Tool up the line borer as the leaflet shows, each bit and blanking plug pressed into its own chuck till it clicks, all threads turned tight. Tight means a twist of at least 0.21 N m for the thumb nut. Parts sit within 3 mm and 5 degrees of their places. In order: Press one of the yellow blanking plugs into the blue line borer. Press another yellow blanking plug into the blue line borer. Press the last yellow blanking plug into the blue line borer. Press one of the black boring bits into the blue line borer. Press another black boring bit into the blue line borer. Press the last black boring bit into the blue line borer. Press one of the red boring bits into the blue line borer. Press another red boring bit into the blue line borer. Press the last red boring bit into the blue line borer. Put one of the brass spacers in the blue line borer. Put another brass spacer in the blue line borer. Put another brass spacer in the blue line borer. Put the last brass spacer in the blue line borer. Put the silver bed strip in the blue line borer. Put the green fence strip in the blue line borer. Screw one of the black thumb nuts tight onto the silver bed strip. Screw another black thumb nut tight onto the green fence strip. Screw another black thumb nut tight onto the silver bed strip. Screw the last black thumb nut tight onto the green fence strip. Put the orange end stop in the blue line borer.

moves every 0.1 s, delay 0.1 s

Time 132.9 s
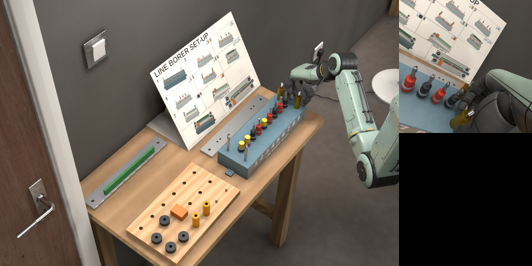C547 R581830596499600501439498579027t520533649i531579650m508580650r487549577e621799494

R499467499
R496466495
R488476484
R479489473499499500500
R471497463499498500500
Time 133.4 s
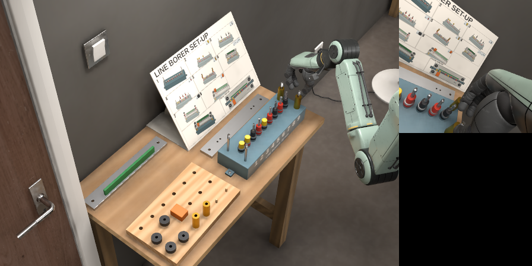C547 R577815591499600502439498579026t520533649i531578650m508579650r487549580e619798496

R468499458500498500500
R467500457500498500500
R467500457499498500500
R467500457499497500500
R467501457
